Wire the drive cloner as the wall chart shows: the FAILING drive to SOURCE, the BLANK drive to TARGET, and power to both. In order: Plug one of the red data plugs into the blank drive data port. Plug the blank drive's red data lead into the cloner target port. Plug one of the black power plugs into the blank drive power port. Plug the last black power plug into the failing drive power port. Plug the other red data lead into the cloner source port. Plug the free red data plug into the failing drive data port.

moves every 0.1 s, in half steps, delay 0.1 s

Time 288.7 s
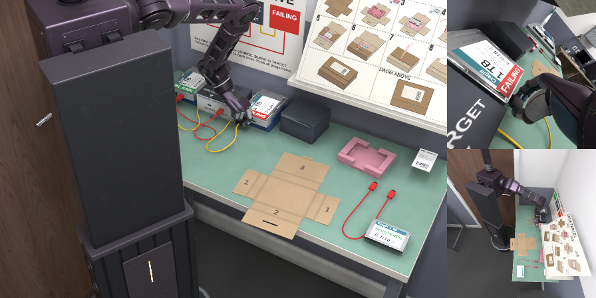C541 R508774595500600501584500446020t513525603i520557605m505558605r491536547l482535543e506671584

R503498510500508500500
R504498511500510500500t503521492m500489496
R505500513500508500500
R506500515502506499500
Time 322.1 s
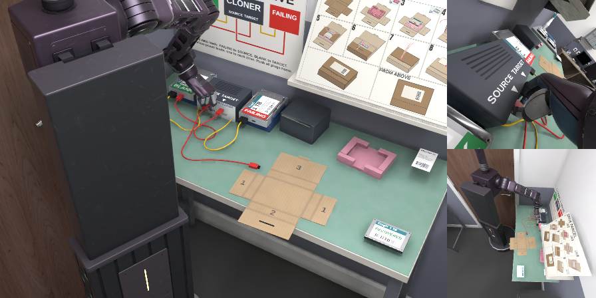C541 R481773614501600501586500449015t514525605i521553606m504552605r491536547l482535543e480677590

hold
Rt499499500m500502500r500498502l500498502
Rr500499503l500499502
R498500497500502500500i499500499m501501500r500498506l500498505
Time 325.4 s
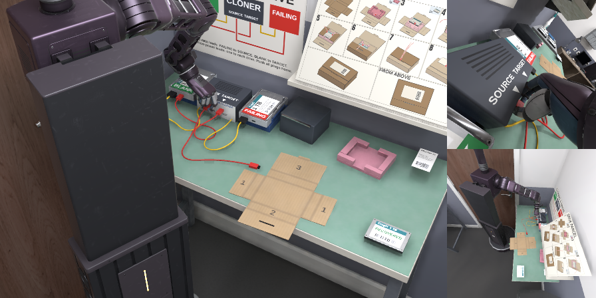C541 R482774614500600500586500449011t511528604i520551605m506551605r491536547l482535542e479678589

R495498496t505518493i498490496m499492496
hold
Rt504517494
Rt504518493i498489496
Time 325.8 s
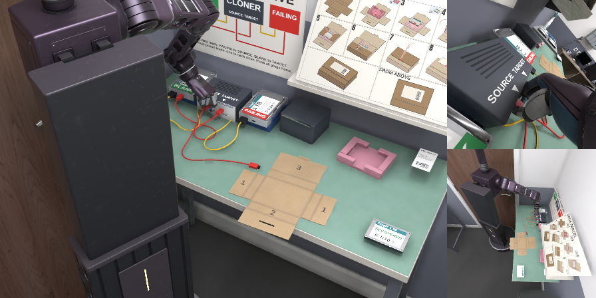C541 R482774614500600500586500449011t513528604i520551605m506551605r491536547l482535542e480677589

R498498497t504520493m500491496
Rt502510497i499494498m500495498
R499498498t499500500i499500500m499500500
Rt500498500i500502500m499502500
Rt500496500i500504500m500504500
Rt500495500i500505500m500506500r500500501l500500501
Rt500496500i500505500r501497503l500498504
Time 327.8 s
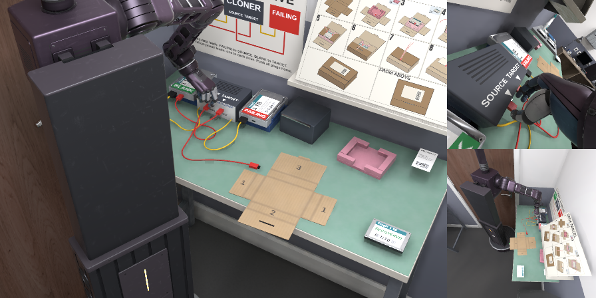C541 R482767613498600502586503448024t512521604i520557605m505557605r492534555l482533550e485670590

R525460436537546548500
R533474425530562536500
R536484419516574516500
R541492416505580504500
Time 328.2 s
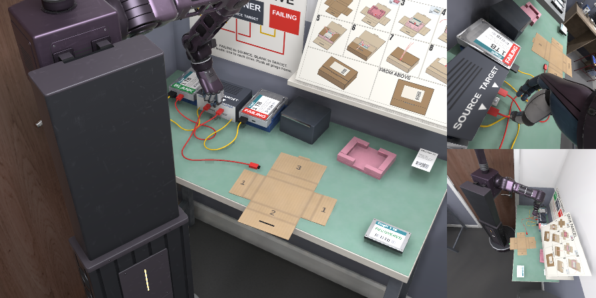C541 R486759603477594526564535432029t512518604i520560605m505560605r492534555l482533550e504655578

R544498414500578500500
R548502412498574501500
R553504409498572501500
R553506409496568500500
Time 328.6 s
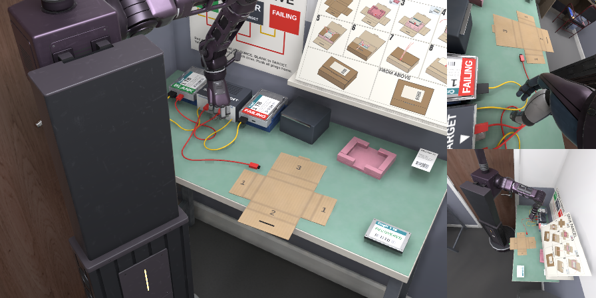C541 R496758584494593537515538409029t512518604i520560605m505560605r492534555l482533550e511647570

R554508410490562499500
R550508420476552502500
R547508431463542508500
R539508440457534514500
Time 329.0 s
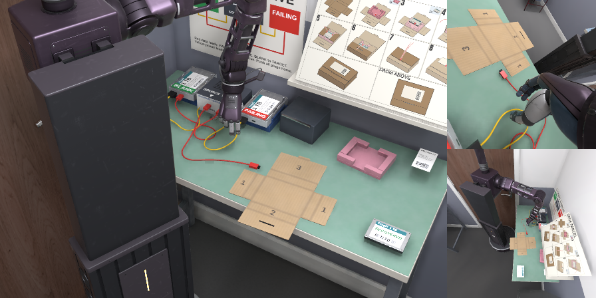C541 R507760569507595530481531407029t512518604i520560605m505560605r492534555l482533550e512646569

R537510444458528515500
R531512450468518512500
R524516458482508508500
R513514471
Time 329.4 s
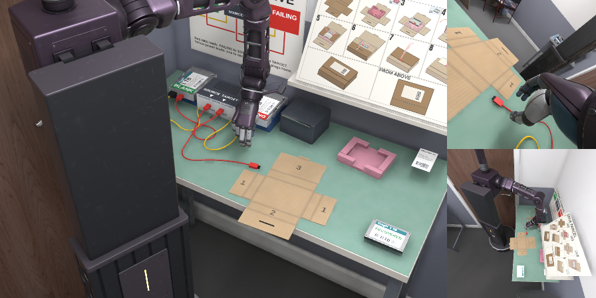C541 R515762556501600501461502408029t512518604i520560605m505560605r492534555l482533550e509654572

R504508484
hold
hold
hold
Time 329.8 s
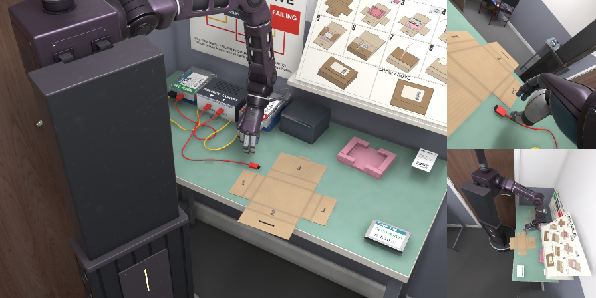C541 R517764553500600500461500408029t512518604i520560605m505560605r492534555l482533550e509656572

hold
hold
R497498502
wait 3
R498512504500502500500
R499526505
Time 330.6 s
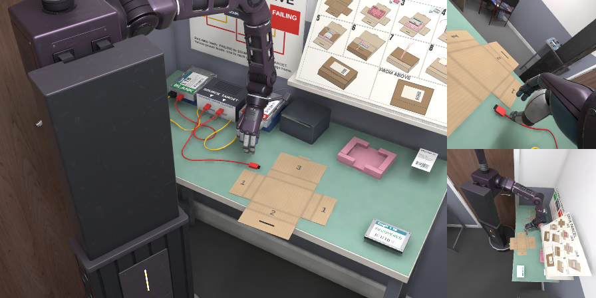C541 R517764553500600500460500408029t512518604i520560605m505560605r492534555l482533550e509656572

R499544505500502500500
R499556505499502498500
R499560505
R499556503
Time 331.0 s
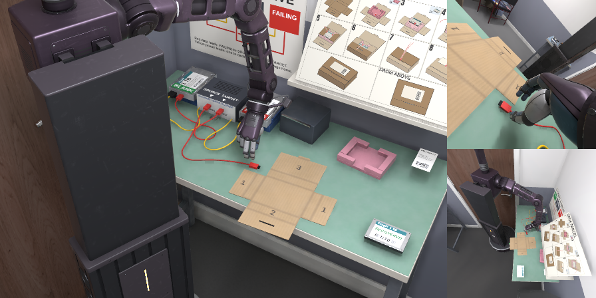C541 R517773554500600499459499409029t512518604i520560605m505560605r492534555l482533550e504668574

R497544499502502499500
R497530499
R497514499
R497504499
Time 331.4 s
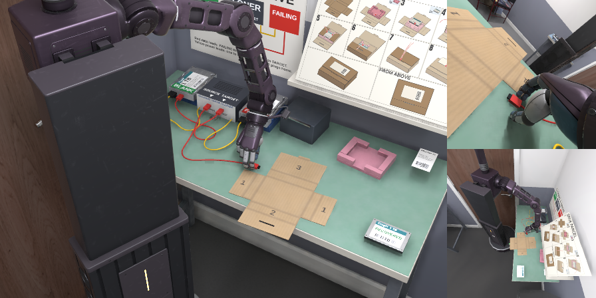C541 R517781555500600500458500409029t512518604i520560605m505560605r492534555l482533550e501676573

R497500499
Rt500511500i500489500m500489500
Rt501509499i500496499m500496499r500500499
Rt502517496i499491498m500492497r500500497l500500498
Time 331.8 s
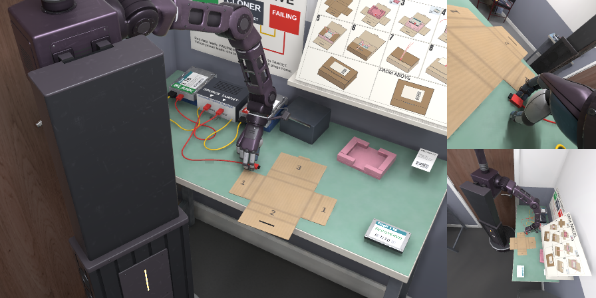C541 R517781554500600500458500409021t512522605i520557606m505556606r492534555l482533550e501676573

Rt503523491i498488496m500490495l501500498
Rt502519493
R498498501r500500498l501501498
Rm499491497r500500498
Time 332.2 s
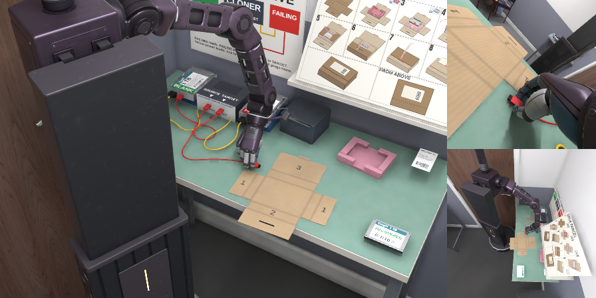C541 R517782554500600500458500409011t513529603i520553605m506553604r492534553l483533548e501676573

Ri499491497r500500498l500500498
Rr500500498l500500498
hold
Rr500500498l500500498
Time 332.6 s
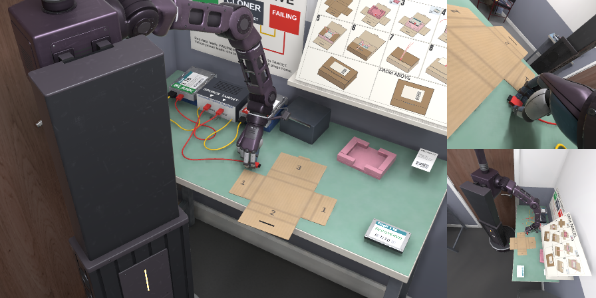C541 R517782555500600500458500409011t513529603i520552605m505552604r492534550l482533545e501676573

R497496499t502519492m500491496r500501498l500501498
R497484499t502520492i498490497
R497466502t502521491i498489496m500489496r500501499
R495446512500498500500i498488496r500501499l500501499
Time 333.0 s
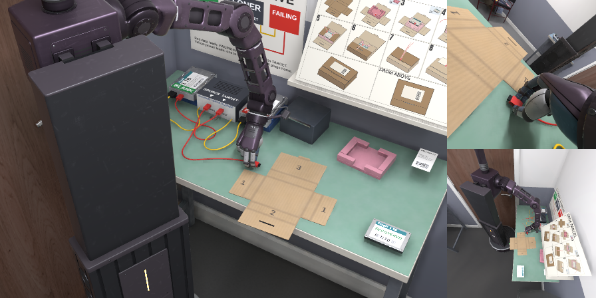C541 R517779555500600500458500409011t513529603i519552605m505552604r492535548l482534543e502672573

R494434525500492500500
R491434540498474501500
R487446554498454501500
R488464558500436500500
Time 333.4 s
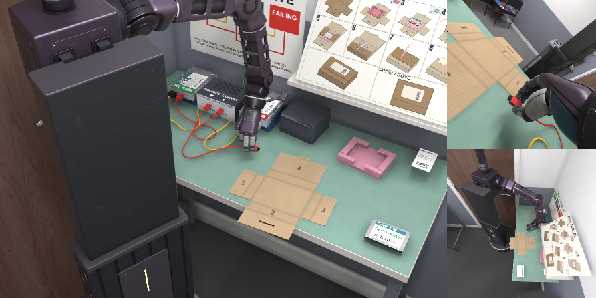C541 R516768560500600500469500405010t513529603i519552605m506552605r492536547l482535543e506662575

R488478558500426500500
R490490554500422500500
R490498550499420498500
R491502547502418499500
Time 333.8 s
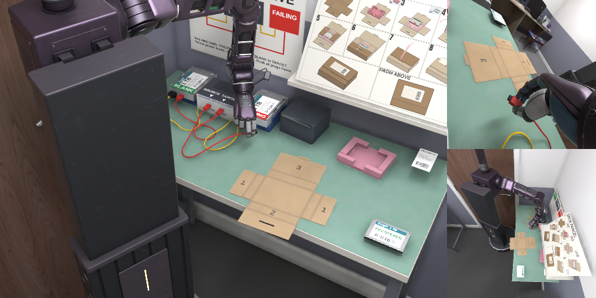C541 R514764572500600500524500403010t513529603i519552605m506552605r492536547l482535543e505657577

R492506546502418499500
R493510543500418500500
R494516541500422500500
R496524537499436498500
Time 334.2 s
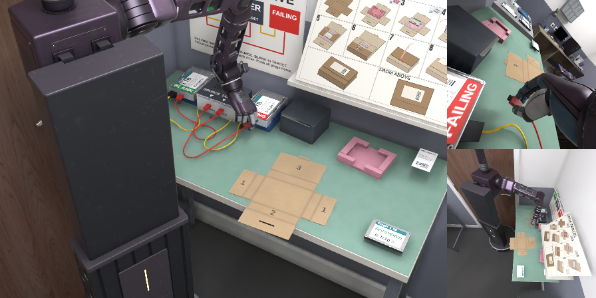C541 R513766581500600500571500429010t513529603i519552605m506552605r492536547l482535543e502659579

R499532533502450499500
R504534526502472499500
R503530517
R501520506
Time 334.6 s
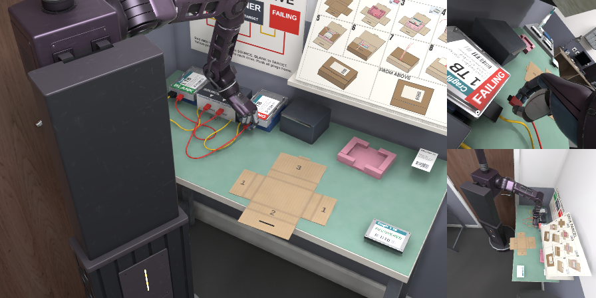C541 R513772587500600500585500447010t513529603i519552605m506552605r492536547l482535543e498665582

hold
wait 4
R500498500
R501498497
Rt501521491i499489496m499489494r499501499
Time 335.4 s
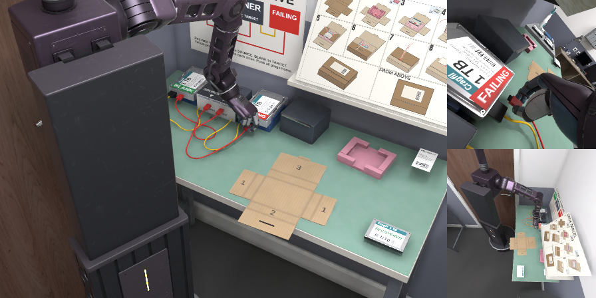C541 R513774587500600500585500447010t513529603i519552605m506552605r492536547l482535543e497666582

R499498498
hold
hold
R501498506
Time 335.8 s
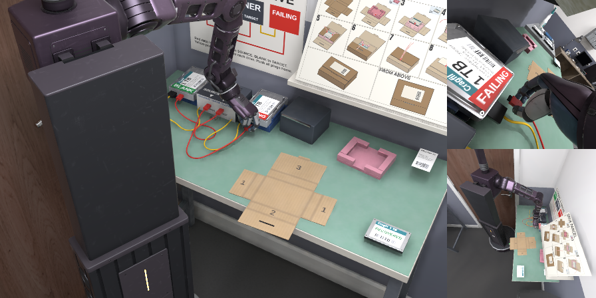C541 R514773587500600500585500447010t513529603i520552605m506552604r491536547l482535543e497666582

R504498511t502523491m499488495
R506498515
R505500513t502523490
R504500511500502500500m498487494
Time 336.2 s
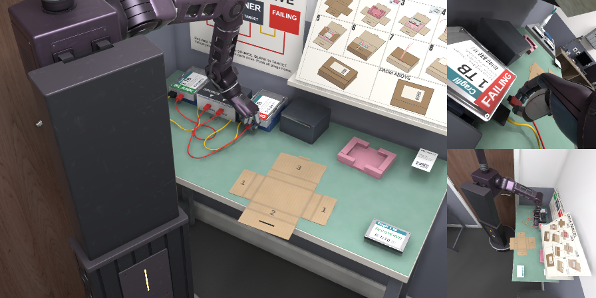C541 R515773589500600500585500447010t513529604i520552605m506552605r491536547l482535543e497666582

R503500510
R504498507500502500500
R502498508500502500500
R503498510500504500500
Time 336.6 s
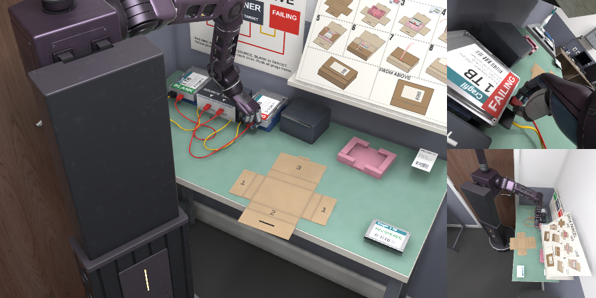C541 R516773591500600500584500446010t512529604i520552605m504552605r491536547l482535543e496666583

R504498511
R505500513502504499500
R506500515502504499500
R506500518502506499500
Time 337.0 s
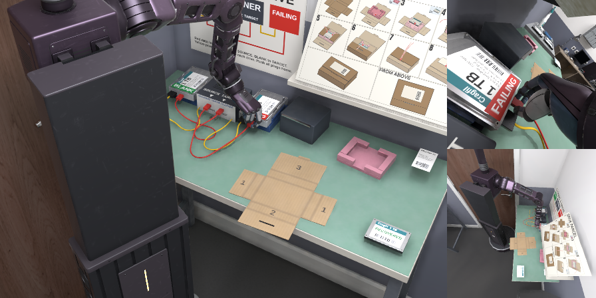C541 R516773592500600500583500444010t510529603i520552605m503553605r491536547l482535543e496667583

R506500518500506500500t507522491i498488496
R505500513500498500500
R505500509502488499500t510522491
R501500502502486499500
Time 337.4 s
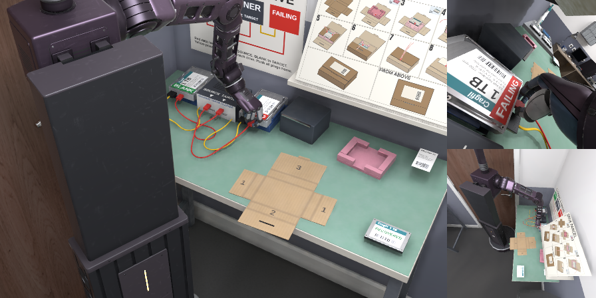C541 R517773593500600499581500442010t508529603i519552605m503553605r491536547l482535543e495668583

R496500498
R494500494i499489496m501489495
R493498492
R493498492t507521491
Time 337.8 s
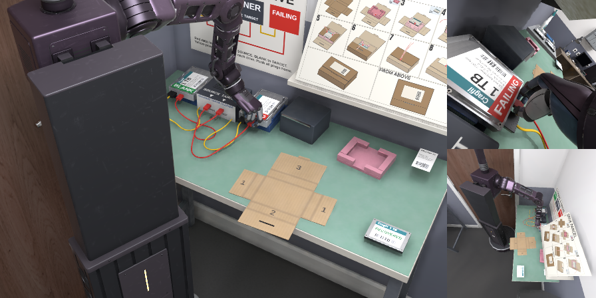C541 R517773593500600500585500447010t511529604i520552605m504552605r491536547l482535543e496667583

Rt506521491i498489496m500490495
hold
hold
R500498496t502511497i499495499m500495498
R501498495t499500500i501500500m499500500
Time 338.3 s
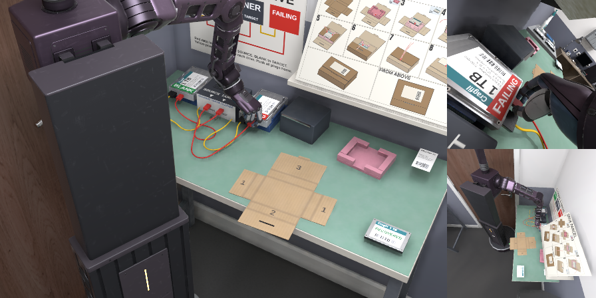C541 R516773593500600500585500447011t513529604i520552605m505552605r491536547l482535543e496667583

Rt500498500i500502500m500502500
R501500497t500497500i500504500m500504500
hold
Ri500501500m500501500
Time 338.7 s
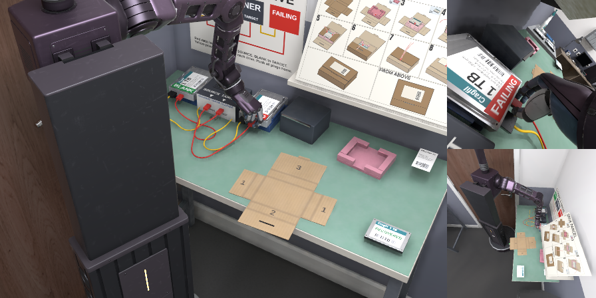C541 R517773592500600500585500447017t512525604i520555605m505555605r491536547l482535543e496667582

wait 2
Rt501499500
Rt501498500
R496500500
Rt501498500
hold
Rt501497500
hold
R497488499t501496500
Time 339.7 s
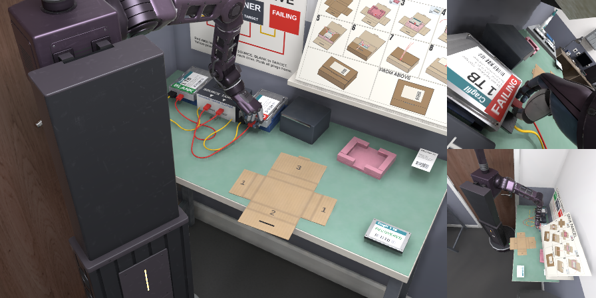C541 R517774592500600500585500447016t512526603i520555605m505555605r491536547l482535543e496667583

R497466499
R491440489t501496501
R483420471t500498501r500500501l500500501
R468414445t499487501i500513500m500513500r500498505l500498504
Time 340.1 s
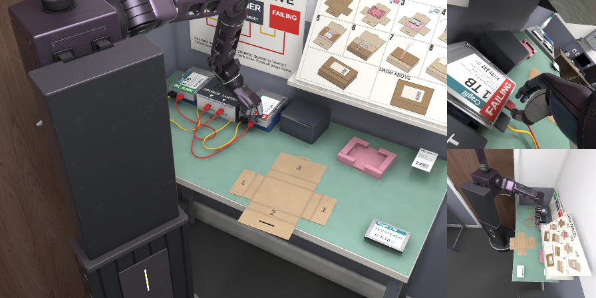C541 R516766591500600500585500447020t513522604i520555605m505555605r491536547l482535543e500662581

R451418420t499478501i500523500m500522501r500499504l500499503
R438430402i500521500m500521500r500498506l501499505
R432444392
R433456393r500499504l501499503
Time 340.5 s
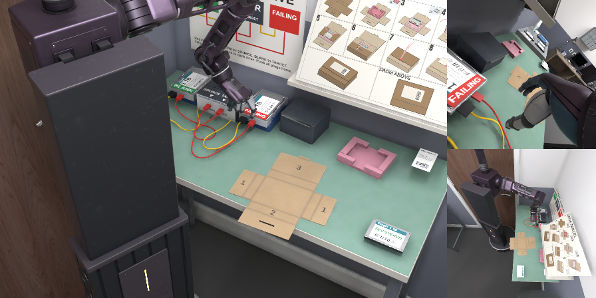C541 R506751576500600501585500447061t512502605i520577606m505576605r491534552l482533547e510650572

R442466404
R452476422l500500501
R465484444l500500501
R477490465
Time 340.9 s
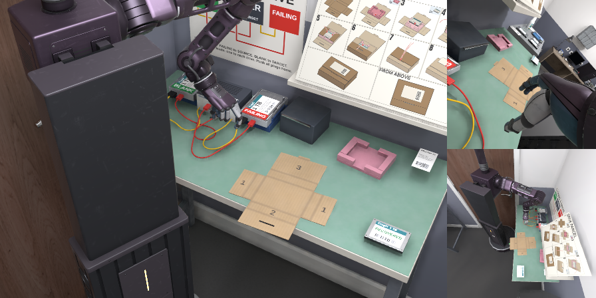C541 R496745558500600501585500447066t512500605i520578605m505578605r491534555l482533550e512648569

R488496484
R494498494
hold
hold
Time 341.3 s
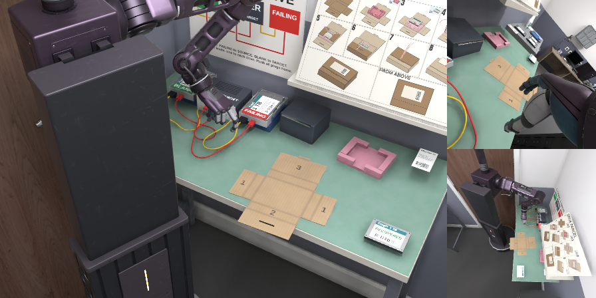C541 R494744555500600500585500447066t512500605i520578605m505578605r491534555l482533550e511648570

hold
hold
hold
hold
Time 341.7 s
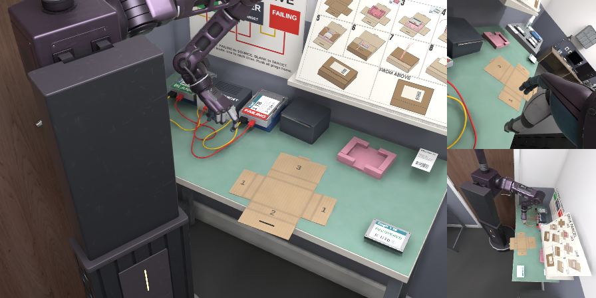C541 R494744555500600500585500447066t512500605i520578605m505578605r491534555l482533550e511648570

hold
hold
hold
hold
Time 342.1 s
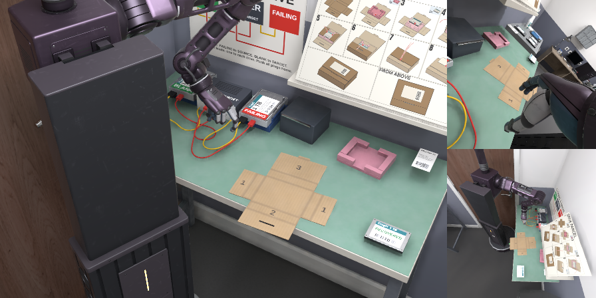C541 R494744555500600500585500447066t512500605i520578605m505578605r491534555l482533550e511648570

done
